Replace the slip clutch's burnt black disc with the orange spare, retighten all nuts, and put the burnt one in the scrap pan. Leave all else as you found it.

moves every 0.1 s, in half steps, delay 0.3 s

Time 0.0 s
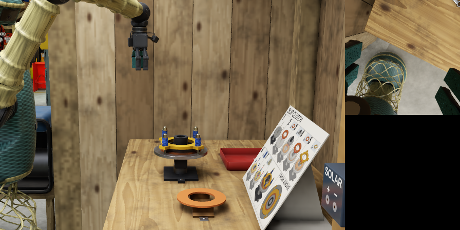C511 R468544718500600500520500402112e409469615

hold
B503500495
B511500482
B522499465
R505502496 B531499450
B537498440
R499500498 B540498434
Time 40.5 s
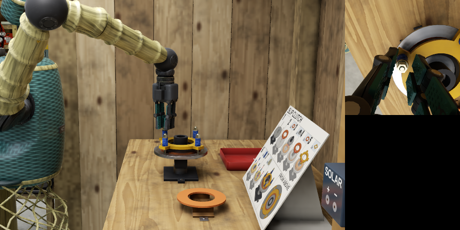C511 R495587644500600500577500436025e414489565

R500498500500616500500
R500500500500616500500e482446577
R500500500500616500500
R498498501500616500500e483448590
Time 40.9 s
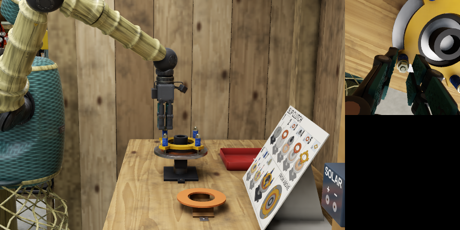C511 R495586645500600500502500400025e409477578

R500498503500618500500
R500500500498616501500e485458601
R500500500498616501500
R500500500499616498500e486468608
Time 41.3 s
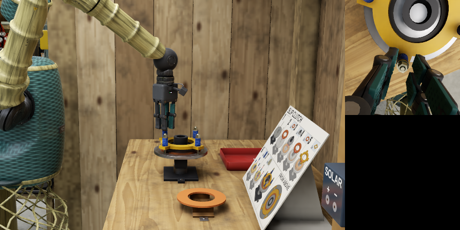C511 R495586644500600500425500434025e405465596

R498498501499602498500
R498498501500558500500
R500500500500518500500
R500502497500502500500
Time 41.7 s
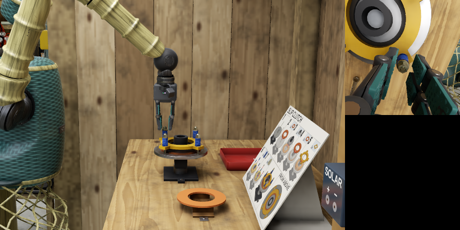C511 R495586644500600500401500514025e403457618

R500500500
R500498503500500500475
hold
hold
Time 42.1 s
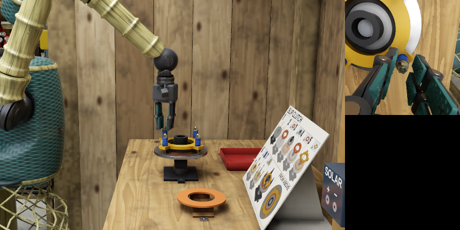C511 R495587644500600500405500531025e402455626

hold
hold
hold
R498500501500484500500
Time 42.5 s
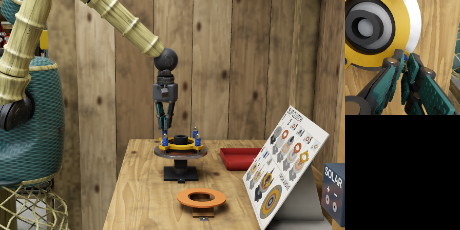C511 R495586644500600500405500531008e402455626

R498500501500442500500e505512442
R498500501500404500500
R500500500501388502500e514532389
R501500502501386502500
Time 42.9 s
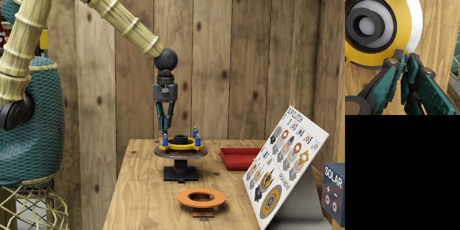C511 R495586644500600500402500521008e402456625

R501498502501384502500e517546389
R501498502501384502500
R501498502501384502500e519556398
R501498502503386500500
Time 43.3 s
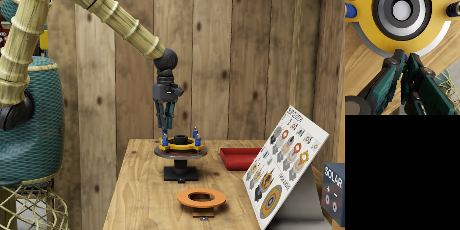C511 R495586644500600499418500443008e404461605

R501498502503386500500e521562412
R501498502501386502500
R501498502501384502500e522562428
R501498502501384502500
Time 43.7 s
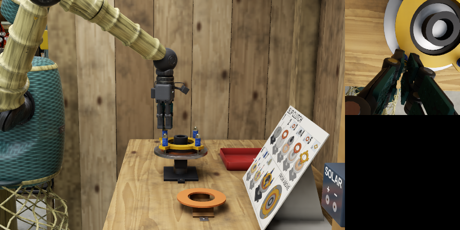C511 R495586644500600499489499401008e408472584

R501498502501386502500e519560443
R501498502501386502500
R501498502501388502500e518556457
R501498502500390500500
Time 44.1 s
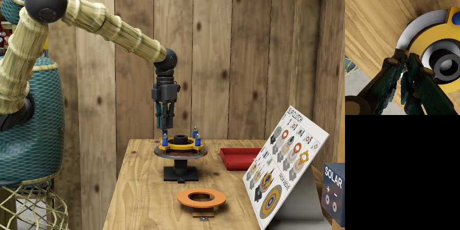C511 R495587644500600500568499427008e412484570

R501498502500390500500e516550464
R501498502500390500500
R501496502501392502500e516546473
R501496502500392500500
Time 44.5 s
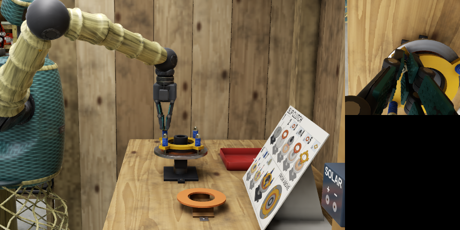C511 R495587644500600500600500501008e416496560

R501496502500390500500e513542478
R501496502500390500500
R501496502500390500500e513540481
R501496502500394500500
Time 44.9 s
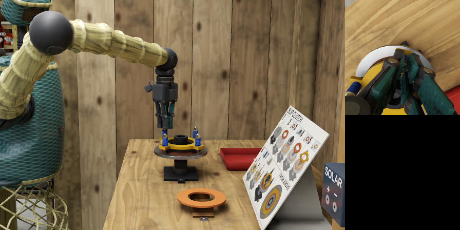C511 R495587644500600500568500574008e419505554

R501496502500416500500
R501496502500448500517
R501496502500476500500e505512496
R501496502500492500500
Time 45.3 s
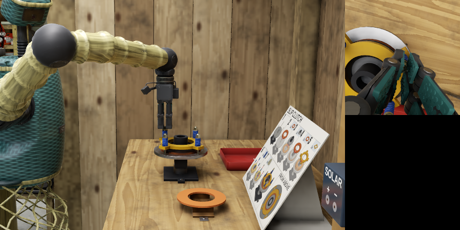C511 R495587644500600500495500600008e422514550

hold
hold
hold
hold
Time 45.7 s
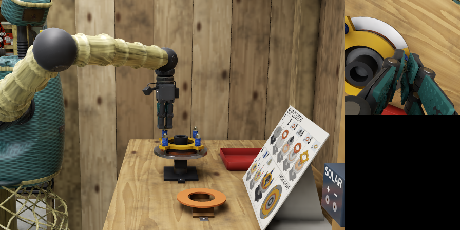C511 R495587644500600500478500598008e422517549

hold
hold
R500500500500532500500
R500500500500574500500
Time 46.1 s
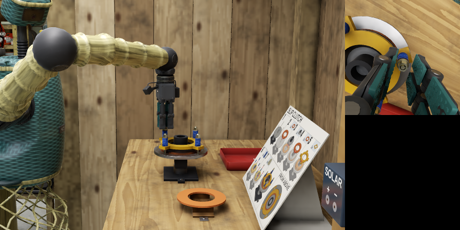C511 R495586644500600500479500598025e422516550

R498500501500600500500e491468514
R500498503500606500500
R500500500500606500500e489466518
R498500501500606500500
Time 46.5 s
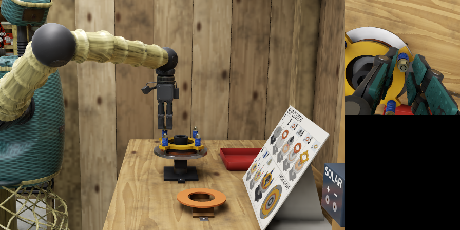C511 R495586644500600500514500599025e421513551

R498498501500606500500e487462519
R500498503500608500500
R500500500500610500500e486458526
R500498500500610500500
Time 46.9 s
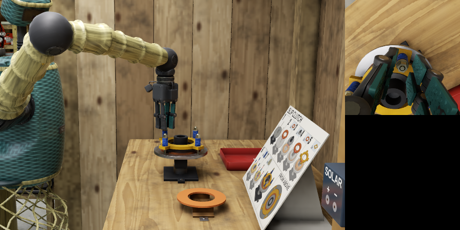C511 R495586644500600500581500559025e419506554

R500498500500610500500e484454533
R498498501499612498500
R498500501498612501500e486450542
R498498501500612500500
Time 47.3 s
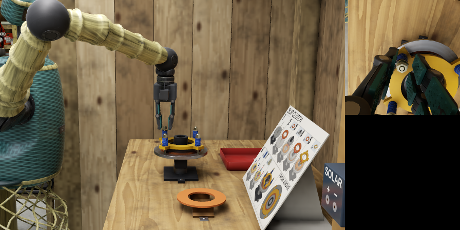C511 R495586644500600501598500482025e416497560

R501500502500614500500e483446550
R500498500499618498500
R500498500500616500500e482444567
R498498501500618500500e481446570
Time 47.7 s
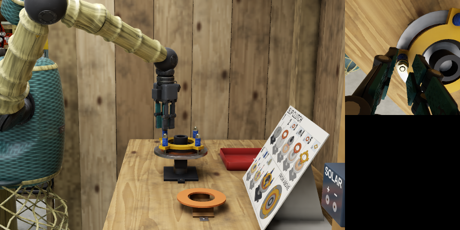C511 R495586644500600500552500414025e412485569

R498500501500616500500
R500500500498616501500e482446588
R500498503498616501500
R501500502499616498500e482454598
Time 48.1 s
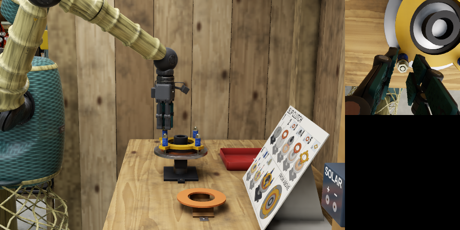C511 R495586644500600500467500406025e408473583

R500500500499616498500
R498500501500616500500e486464605
R498498501500612500500
R500498500499578498500e493482573
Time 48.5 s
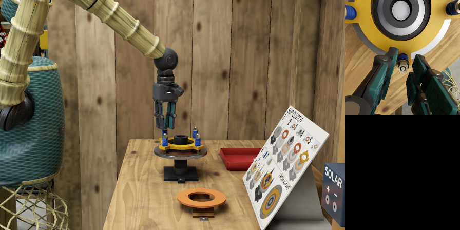C511 R495586644500600500406500465025e404462603

hold
R500500497500506500500
hold
R500500503500498500475
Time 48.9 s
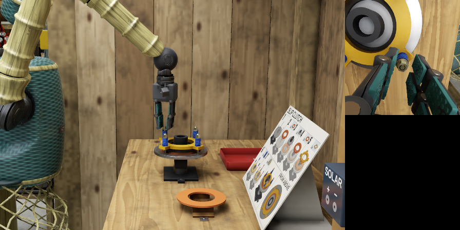C511 R495586645500600500405500530025e402456623

hold
hold
hold
R500500503500498500500
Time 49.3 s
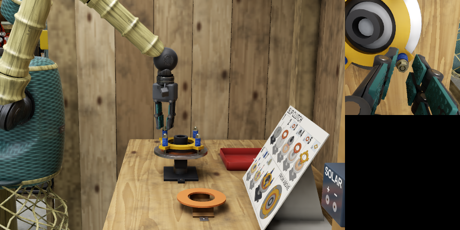C511 R495586645500600500405500530020e402456623

R498500501500462500500
R498500501500416500500e508520421
R500498500500390500500
R500498500501384502500e516538388
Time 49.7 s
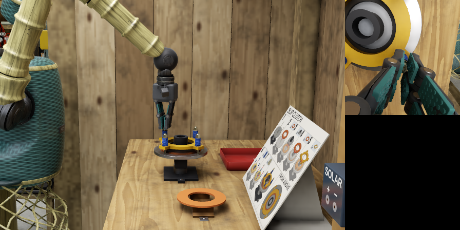C511 R495586644500600500404500527008e402456623

R501498502501386502500
R501498502501386502500e519550395
R501498502501384502500
R501498502501384502500e520560405
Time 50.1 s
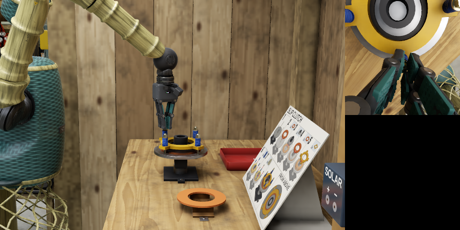C511 R495586644500600499413500450008e404461605

R501498502501386502500
R501498502501386502500e521562421
R501498502501384502500
R501498502501384502500e520562435
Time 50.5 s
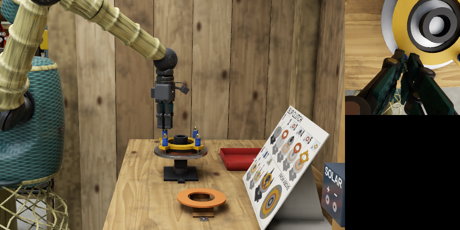C511 R495586644500600499481499402008e408472585

R501498502501386502500
R501496502501386502500e519558449
R501496502501388502500
R501496502501390502500e518552460
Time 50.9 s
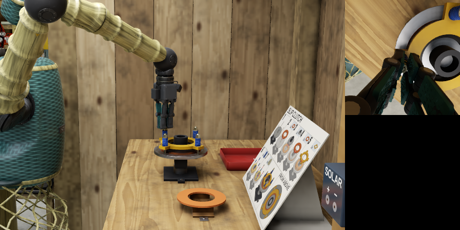C511 R495586644501600499562499421008e412484570

R501496502501390502500
R501496502501390502500e515548468
R501496502500392500500
R501496502500392500500e514546474
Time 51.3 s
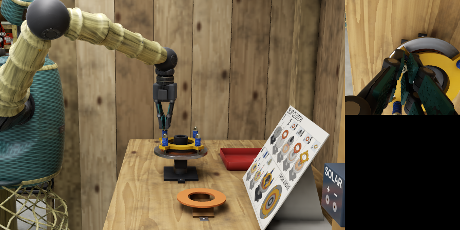C511 R495586644500600500600500493008e416496560

R501496502500390500500
R501496502500390500500
R501496502500390500500e513540481
R501496502500392500500
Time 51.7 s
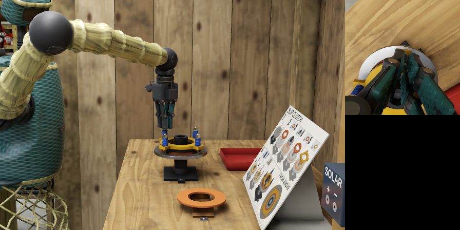C511 R495586644500600500574500567008e419506555

R501496502501404502500
R501496502500434500500e509522492
R501496502500464500517
hold
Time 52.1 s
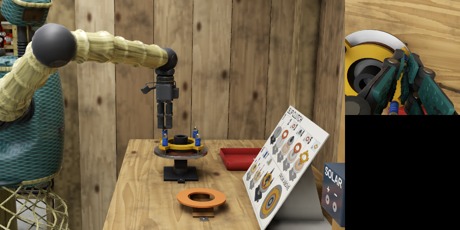C511 R495586644500600500502500600008e421514551

hold
hold
R500500500500516500500
R500500500500556500500
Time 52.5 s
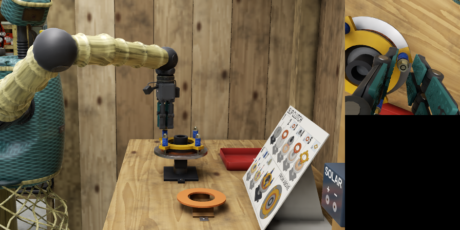C511 R495586644500600500479500598025e423517549

R498500501500592500500e491472511
R500498503500604500500
R500500503500606500500e488466516
R498498501500606500500
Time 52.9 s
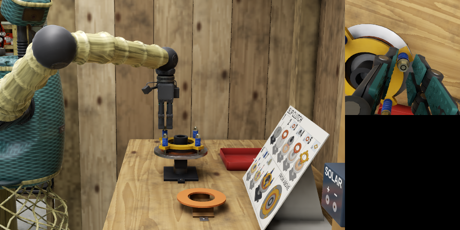C511 R495586644500600500506500600025e422515550

R500498500500606500500e487464519
R500498500500608500500
R500500500500610500500e487458525
R498500501500612500500
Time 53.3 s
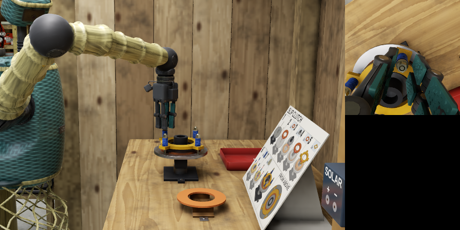C511 R495586644500600500575500566025e419507554

R498500501499612498500e487454530
R498498501500610500500
R501498502500610500500e485452537
R501498502500614500500
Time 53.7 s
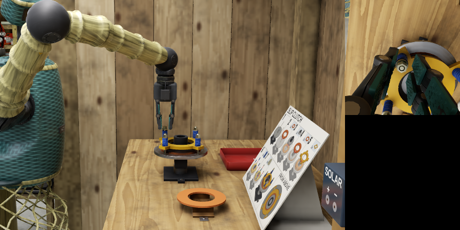C511 R495586644500600501599500489025e416498559

R498498501500614500500e483446550
R498498501500616500500
R498500501498616501500e482444561
R498500501498616501500
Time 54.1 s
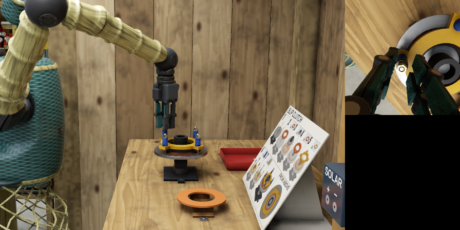C511 R495586644500600500558500419025e413487567

R500500500500618500500e480444574
R500498500499616498500
R498498501499616498500e482446588
R500498503500618500500
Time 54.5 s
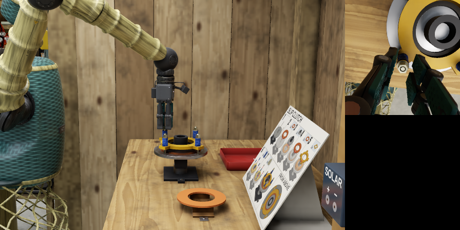C511 R495586644500600500476500403025e409475580

R500500500500618500500e484456597
R500500500500616500500
R498500501500616500500e486466608
R498498501498594501500
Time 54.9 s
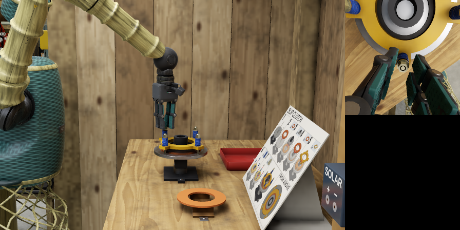C511 R495586644500600500410500457025e405464599

R500498500497548500500
R502500499499514498500
hold
hold
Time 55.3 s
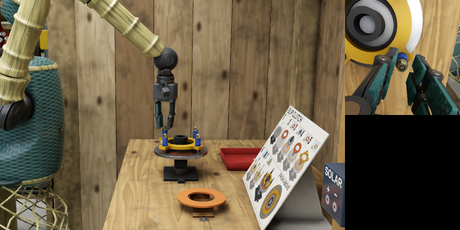C511 R495586645500600500404500529025e402456620

R500500503500498500475
hold
hold
hold
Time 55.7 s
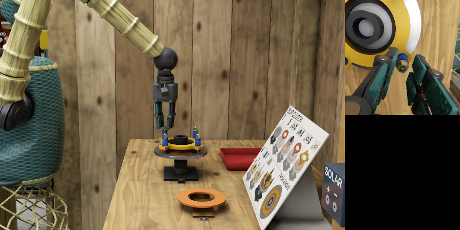C511 R495586644500600500405500531025e402456623

hold
hold
R500498500500478500500e502506469
R498498501500432500500
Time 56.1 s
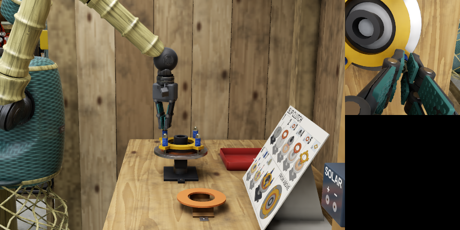C511 R495586644500600500405500531008e402456623

R500498500501396502500e511530397
R500496500501384502500
R501496502501382502500e517546386
R501496502501382502500
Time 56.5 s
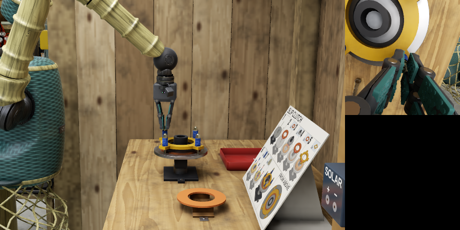C511 R495586644500600499400500498008e402457616

R501496502501382502500e519556395
R501494502501382502500
R501494502501382502500e520562411
R501494502501384502500
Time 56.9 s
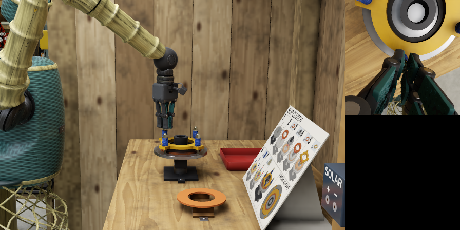C511 R495586644500600499438499422008e406466594

R501492502501382502500
R501492502501380502500e518562433
R501492502501382502500e520564437
R501492502501386502500e518558447
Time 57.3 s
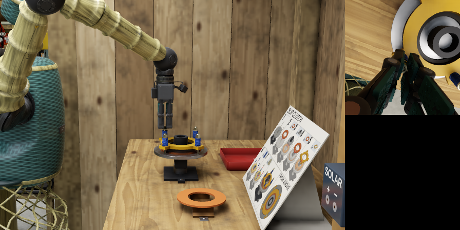C511 R495586644500600499520499402008e410479576

R501492502501388502500e515552457
R501490502501388502500e515550463
R501490502501388502500e515548466
R501490502500392500500e513544470
